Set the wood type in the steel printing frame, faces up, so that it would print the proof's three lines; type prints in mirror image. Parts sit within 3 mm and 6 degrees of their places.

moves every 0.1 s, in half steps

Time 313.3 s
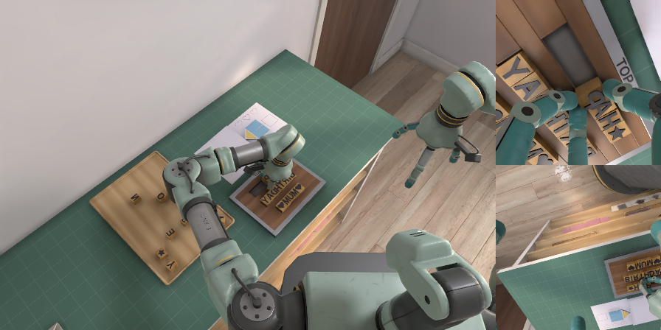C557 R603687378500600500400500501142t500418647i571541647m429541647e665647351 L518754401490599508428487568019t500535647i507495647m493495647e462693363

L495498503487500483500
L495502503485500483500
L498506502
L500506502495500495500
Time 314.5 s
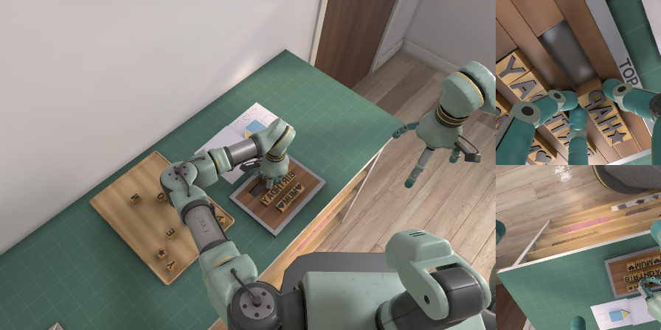C557 R603687378500600500400500501142t500418647i571541647m429541647e665647351 L518756402499600500427499568019t500535647i507495647m493495647e460695362

Li503498500
Lt500507500m497499500
L500498498t500505499m497498500
Lt500500499i501500500m499499500
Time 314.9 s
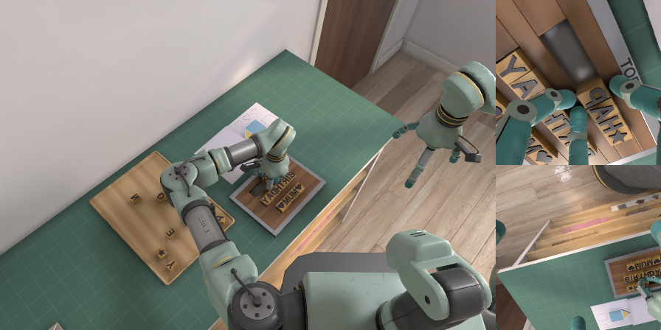C557 R603687378500600500400500501142t500418647i571541647m429541647e665647351 L518756401499600500427499568029t500543647i510494647m489494647e460695362

Lt500498500
Lt500497500
Lt500498500
Lm501501499
Lt500499500
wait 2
L498486498
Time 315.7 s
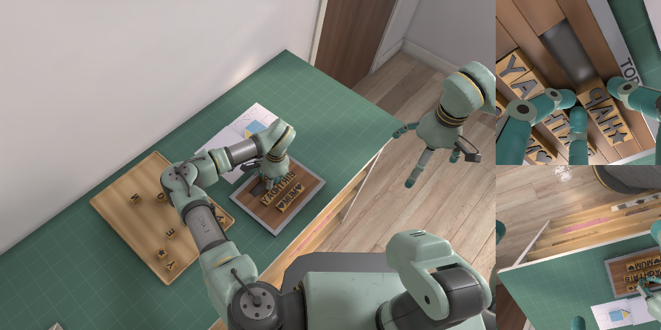C557 R603687378500600500400500501142t500418647i571541647m429541647e665647351 L518756401499600500427499568026t500540647i510494647m490495646e461695362

L498476498
L500462498
L498458498
L492456490500496500500
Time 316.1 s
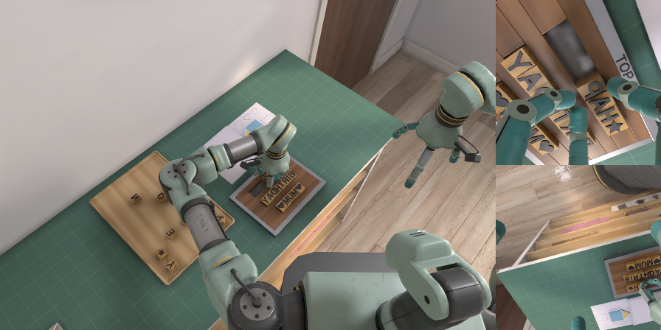C557 R603687378500600500400500501142t500418647i571541647m429541647e665647351 L518751401499600501427499568026t500540647i510494647m490495646e460692362

L482460480500490500500
L463470462500480500500
L444482445500470500500
L422494424500460500500
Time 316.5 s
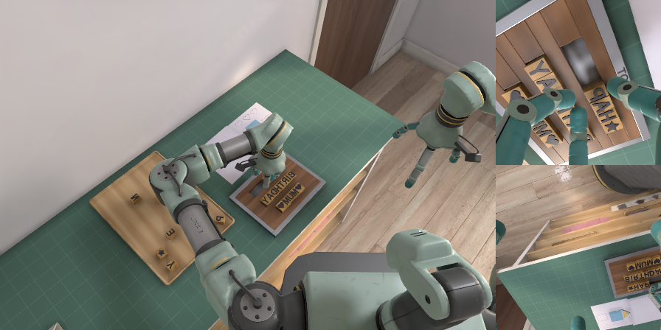C557 R603687378500600500400500501142t500418647i571541647m429541647e665647351 L513746396498600501421498561026t500540647i510494647m490495646e454690359

L408500411500454498500
L402504404500450498500
L401506406498450498500
L412510414498454500500
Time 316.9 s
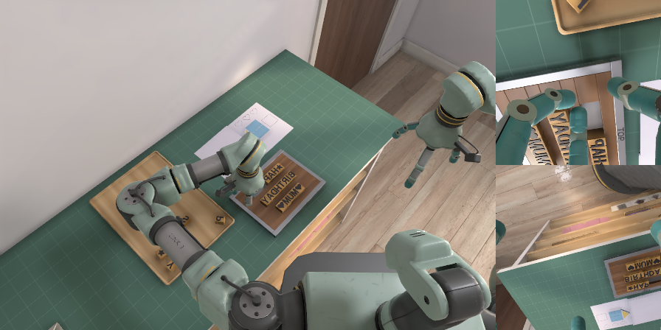C557 R603687378500600500400500501142t500418647i571541647m429541647e665647351 L497746381500600501407499536026t500540647i510494647m490495646e437692344

L424510425498460500500
L443512441498468500500
L458510456500476500500
L475508472
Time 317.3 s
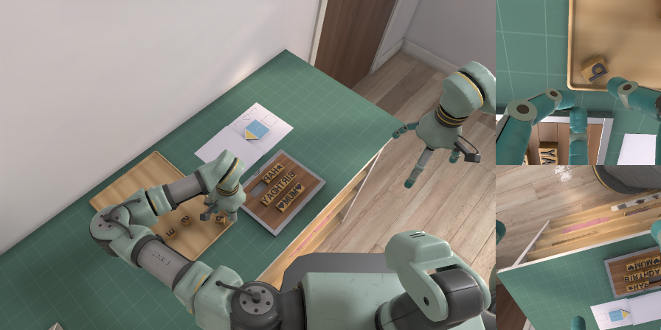C557 R603687378500600500400500501142t500418647i571541647m429541647e665647351 L486749370500600500401500515026t500540647i510494647m490495646e427693331

L487504485500494500500
hold
hold
hold
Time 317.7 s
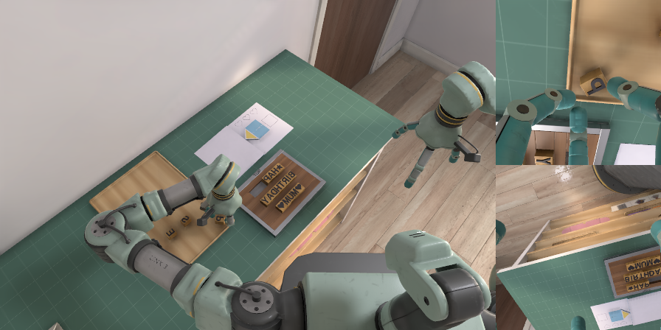C557 R603687378500600500400500501142t500418647i571541647m429541647e665647351 L484750368500600500401500513026t500540647i510494647m490495646e426693329

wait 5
L500502502
L499508504
L498514502
L500518500
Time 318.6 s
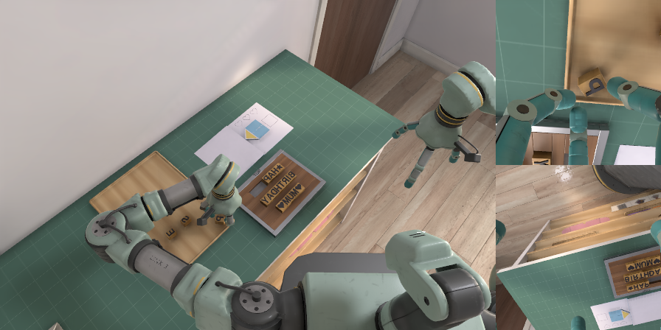C557 R603687378500600500400500501142t500418647i571541647m429541647e665647351 L483751369500600500401500513026t500540647i510494647m490495646e426694329

L500520498
L500522498
L500520498
L500514498
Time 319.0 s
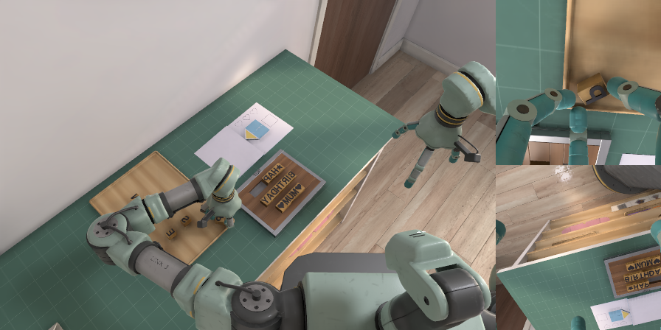C557 R603687378500600500400500501142t500418647i571541647m429541647e665647351 L483755369500600500401500513026t500540647i510494647m490495646e426696328

L502508498
hold
hold
hold
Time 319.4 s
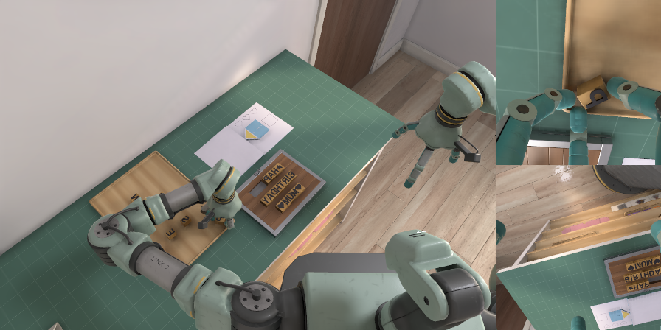C557 R603687378500600500400500501142t500418647i571541647m429541647e665647351 L483756369500600500401500513026t500540647i510494647m490495646e426697328

Lt500494500i497502500m503502500
hold
hold
Lt500495499i497502499m503502500
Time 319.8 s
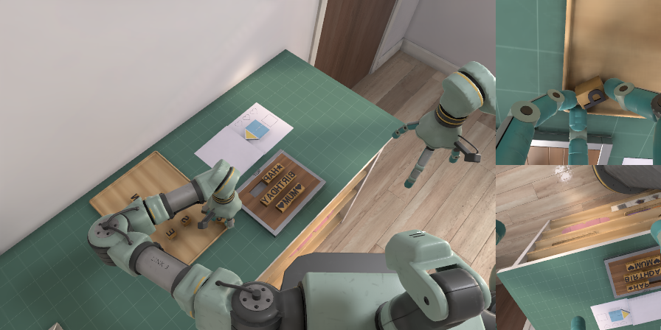C557 R603687378500600500400500501142t500418647i571541647m429541647e665647351 L483756369500600500401500513021t500536647i508495648m492495647e426697328

Lt500493498i496502498m503502500
Lt500491497i496503497
Lt500490497m504503498
Lt500489497i497505497m504505497
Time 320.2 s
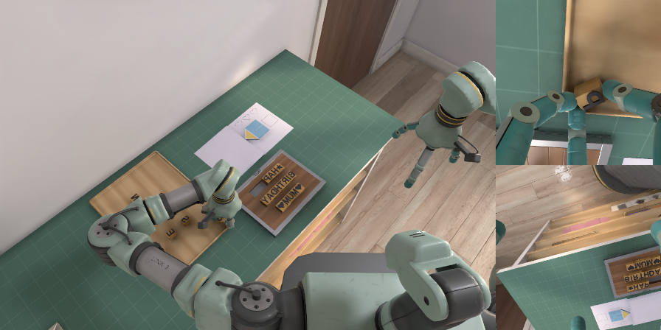C557 R603687378500600500400500501142t500418647i571541647m429541647e665647351 L483756369500600500401500513019t500534646i507494647m493494648e426697328

Lt500490498i497507497m503506497
hold
hold
L500486498
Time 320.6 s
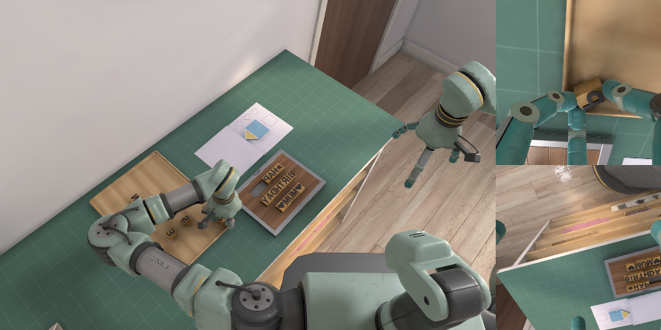C557 R603687378500600500400500501142t500418647i571541647m429541647e665647351 L483756369500600500401500513019t500534647i507494647m493494647e426697328

L500474498
L500460498
L502454498500502500500
L511454506500506502500
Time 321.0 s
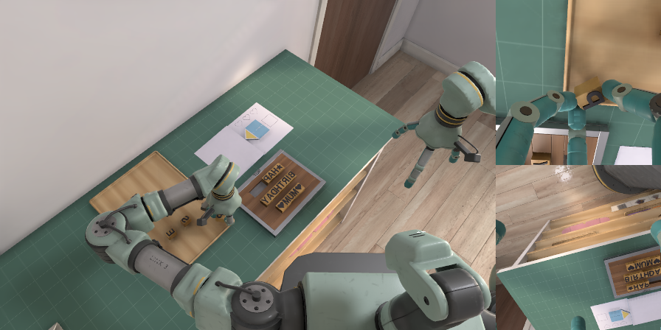C557 R603687378500600500400500501142t500418647i571541647m429541647e665647351 L483750369500600500401500513019t500534647i507495647m493494647e426694329

L525458517502512502500
L547472538503524505500
L571484560505538507500
L593498583504552509500
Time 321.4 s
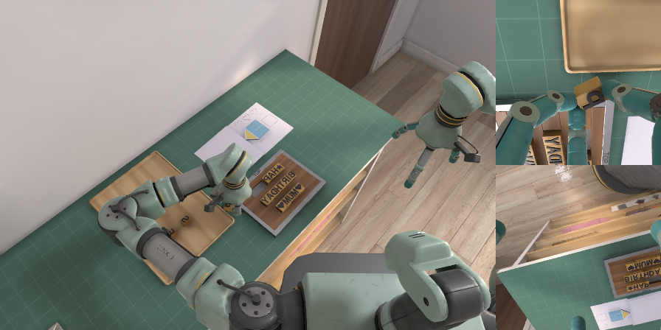C557 R603687378500600500400500501142t500418647i571541647m429541647e665647351 L492746376497600502404497529019t500534647i507495647m493494647e431692337

L609504594506558511500
L607510592506558511500
L597510582506552509500
L575510563505542507500
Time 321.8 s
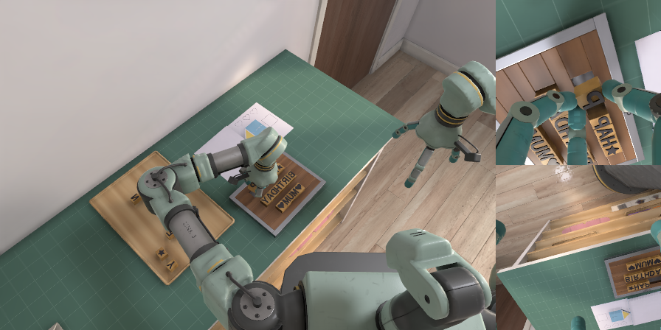C557 R603687379500600500400500501142t500418647i571541647m429541647e665647351 L509748393492600506419490558019t500534647i507495647m493494647e449691356

L554508544503530507500
L531506527503518505500
L518504514
L507502506502504500500
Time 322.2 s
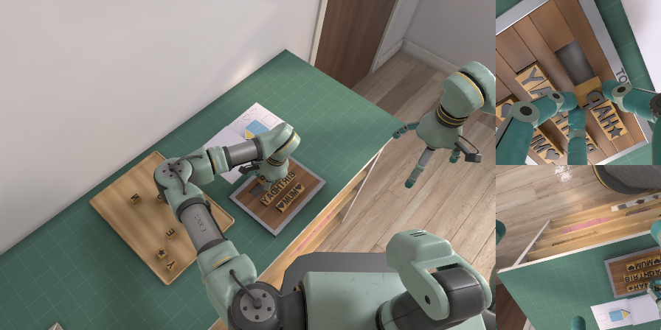C557 R603687378500600500400500501142t500418647i571541647m429541647e665647351 L515749398490599508426487567019t500534647i507495647m493494647e458690361

hold
hold
hold
L499508496503498495500
L496518497504498493500
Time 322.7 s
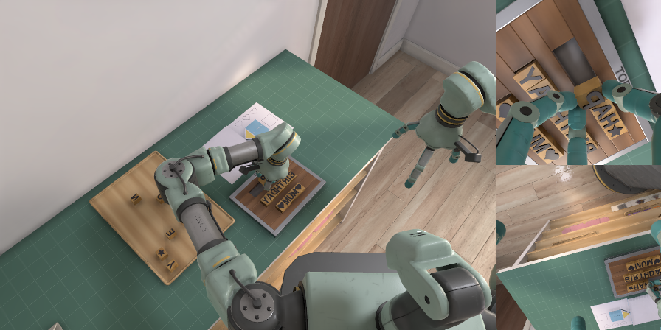C557 R603687378500600500400500501142t500418647i571541647m429541647e665647351 L515750398491599509427487567019t500534647i507495647m493494647e458691361

L496524497502498492500
L496518497
L501512496500500498500
L503504496500500498500
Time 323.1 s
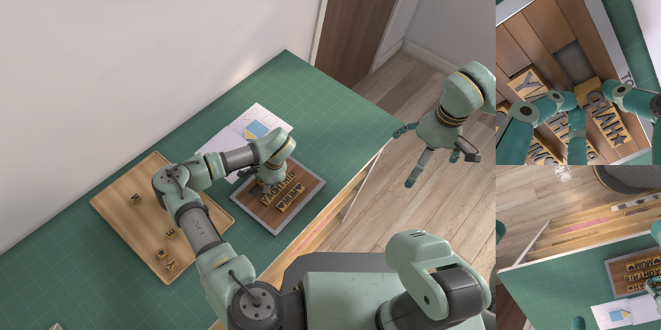C557 R603687378500600500400500501142t500418647i571541647m429541647e665647351 L515754398494599509426490566019t500534647i507495647m493494647e456694359

L500500498494500491500
L498498502487500485500
L495502503485500485500
L498506502490500490500
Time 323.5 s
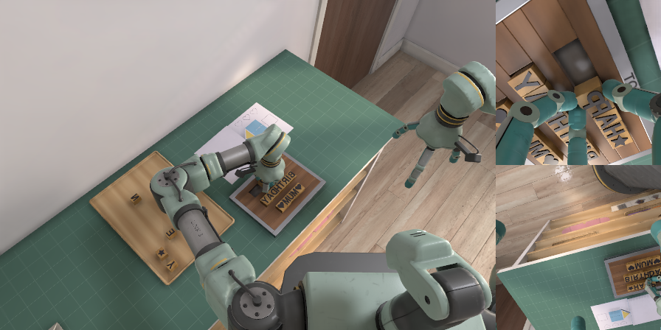C557 R603687378500600500400500501142t500418647i571541647m429541647e665647351 L515754398501600504425498567019t500534647i507495647m493495647e455696358

L502506502495500495500
hold
L504500501
L503500496
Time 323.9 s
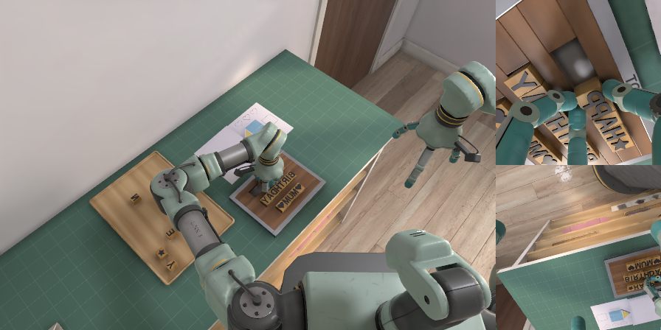C557 R603687378500600500400500501142t500418647i571541647m429541647e665647351 L515755399503600501425501567019t500534647i507495647m493495647e455697358

hold
L501498496
Lt500499500i500501500m500502499
Li499502500
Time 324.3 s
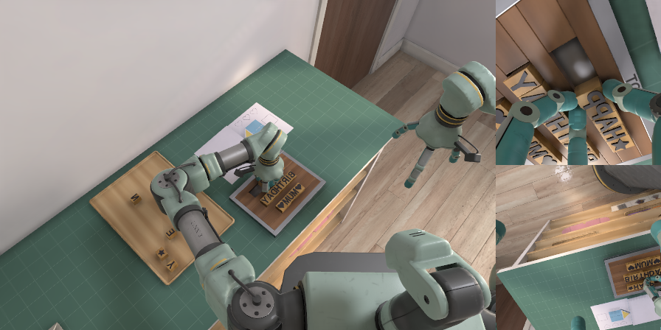C557 R603687378500600500400500501142t500418647i571541647m429541647e665647351 L515756399503600501425501567019t500535647i507495647m493495647e455697358

Lt500498499i499503500m500503499
Lt500505499i501501500m495501500
Lt500505499i504499500m495501500
Lt500506499
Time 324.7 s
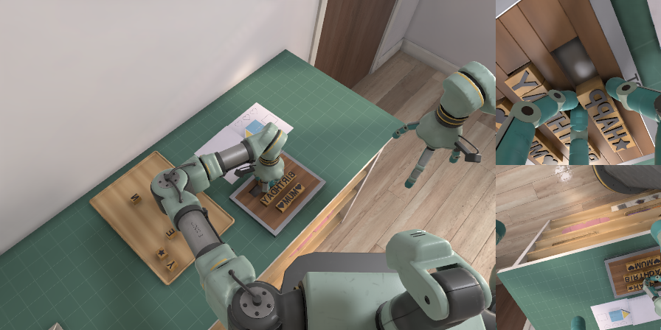C557 R603687378500600500400500501142t500418647i571541647m429541647e665647351 L515756398503600501425501567024t500539647i508496647m490496647e455697358

Lt500505500i503498500m496499500
Lt500501501i500499500m498497500
Lt500499501m501497500
Lm502499500
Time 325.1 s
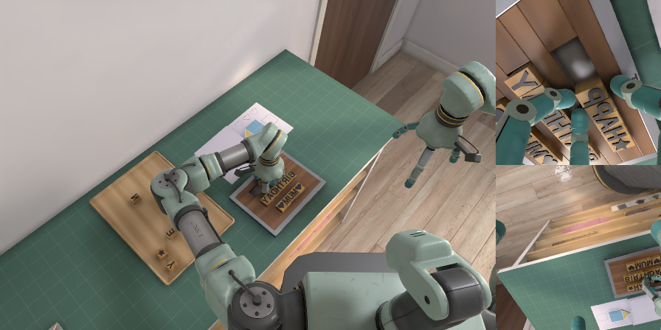C557 R603687378500600500400500501142t500418647i571541647m429541647e665647351 L515756399503600501425501567030t500543647i510494647m487494647e455697358

Lt500498500m503500500
Lt500498500
hold
hold
Lm500501500
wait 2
L500490498
L500480498
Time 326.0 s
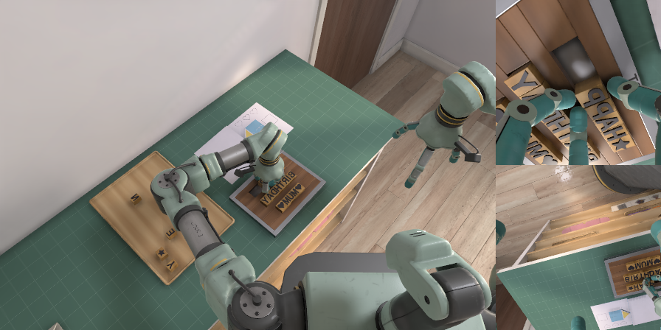C557 R603687378500600500400500501142t500418647i571541647m429541647e665647351 L515756399503600501425501567026t500540647i510494647m490494647e455697358

L500464498
L500452498
L500444498
L499448496
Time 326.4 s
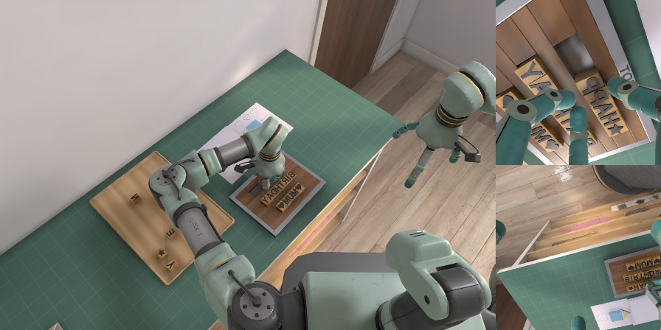C557 R603687378500600500400500501142t500418647i571541647m429541647e665647351 L515749399503600501425501567026t500540647i510494647m490494647e455693359

L498462498
hold
hold
L500498498
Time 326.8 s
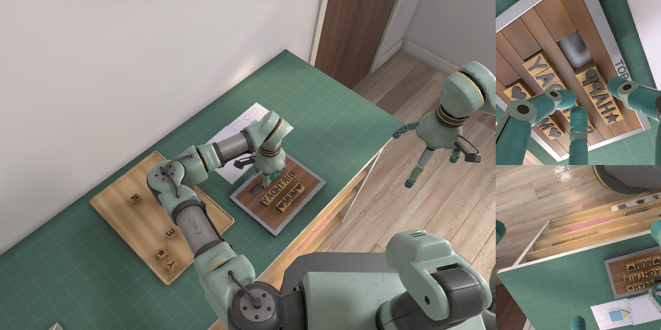C557 R603687378500600500400500501142t500418647i571541647m429541647e665647351 L515744399503600501425501567026t500540647i510494647m490494647e454690359

hold
hold
L497498495500498500500
L485498495500494500500
L465500491502486500500
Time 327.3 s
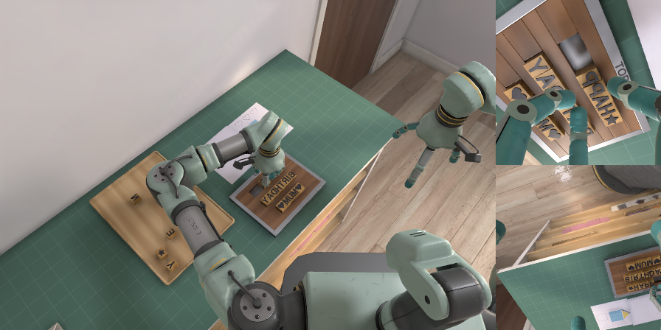C557 R603687378500600500400500501142t500418647i571541647m429541647e665647351 L514744398503600501424501565026t500540647i510494647m490494647e454690359

L446500487502478502500
L427500479502468502500e448490465
L410500471501460504500e436480454
L396502462501454504500e423476439
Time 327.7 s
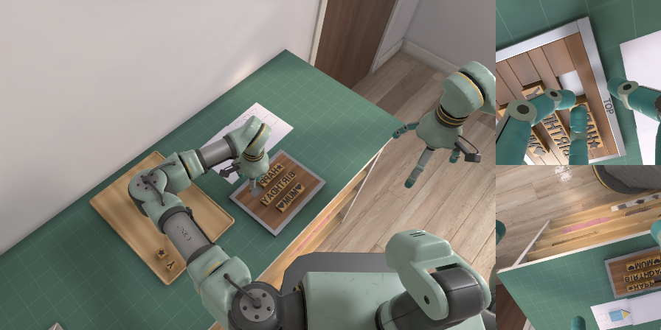C557 R603687378500600500400500501142t500418647i571541647m429541647e665647351 L501745395501600503413499549026t500540647i510494647m490494647e445689353

L386502450501448504500e421480428
L378502438501442504500e414480413
L377500425502436502500e415478400
L379500415502432502500e415474388
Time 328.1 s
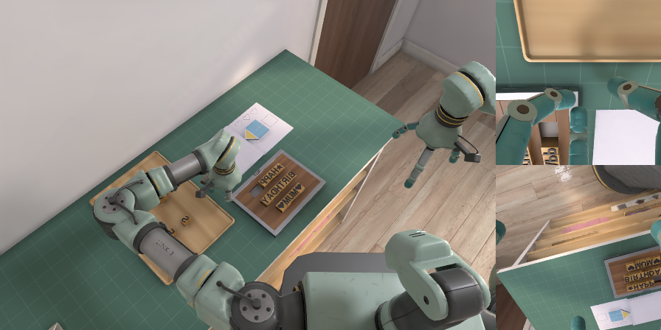C557 R603687378500600500400500501142t500418647i571541647m429541647e665647351 L480746384498600503401497516026t500540647i510494647m490494647e430685338

L385500404500432502500e424470384
L393500396500430500500e432474375
L404498390498430500500e441474373
L417498387498432498500e451476371
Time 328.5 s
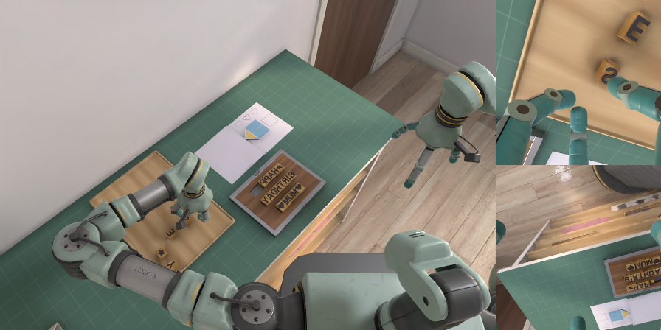C557 R603687378500600500400500501142t500418647i571541647m429541647e665647351 L462746366496600502403497475026t500540647i510494647m490494647e418680316

L434496388498436498500
L449498393498440498500
L461498402498444498500
L471496412499450496500
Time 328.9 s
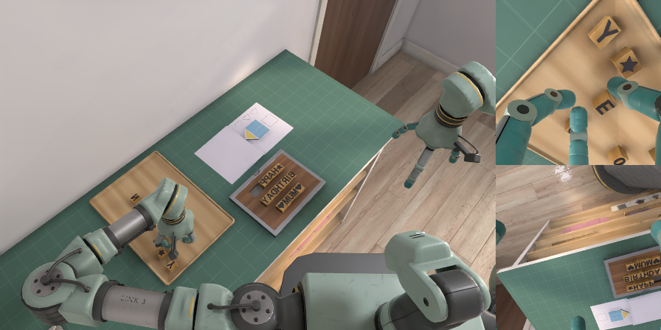C557 R603687378500600500400500501142t500418647i571541647m429541647e665647351 L453746348498600501419499442026t500540647i510494647m490494647e412677295

L479496426499458496500
L486496440499468496500
L493496456498478498500
L497496473498486500500
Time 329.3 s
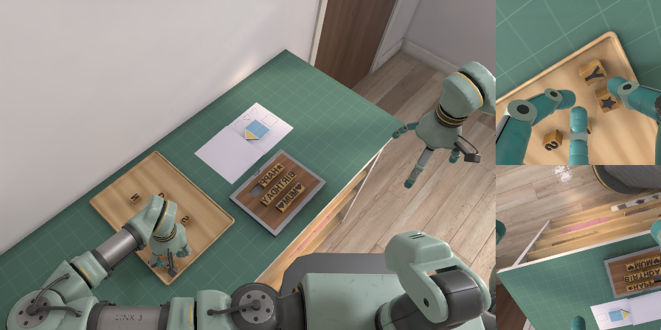C557 R603687378500600500400500501142t500418647i571541647m429541647e665647351 L450746338500600500431500428026t500540647i510494647m490494647e412674281

L501498486
L501498494500498500500
hold
hold
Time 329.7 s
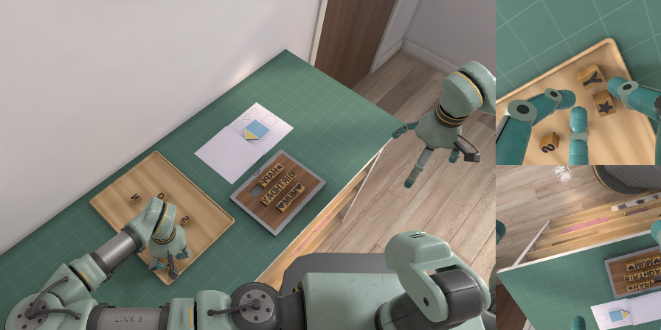C557 R603687378500600500400500501142t500418647i571541647m429541647e665647351 L450746337500600500432500426026t500540647i510494647m490494647e412674280

L502498498
L502510500500498500500
L500522500
L500532500500496500500
L500534500
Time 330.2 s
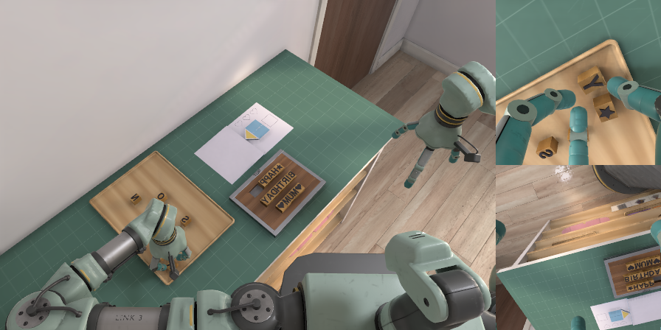C557 R603687378500600500400500501142t500418647i571541647m429541647e665647351 L450749338500600500433500426026t500540647i510494647m490494647e412674281

L500532498
L500530498
L501522496
L502516498
